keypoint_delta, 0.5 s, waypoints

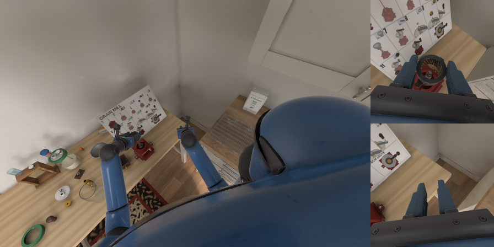R -16 691 453, -13 64 75, 99 0 17, 23. L -311 659 385, 7 64 76, 100 0 -9, 54. Base. Camera 894, -1 82 58, 100 1 0

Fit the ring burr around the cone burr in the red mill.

R500499499500500501500500501 L500582499489500502509500500 B500500500
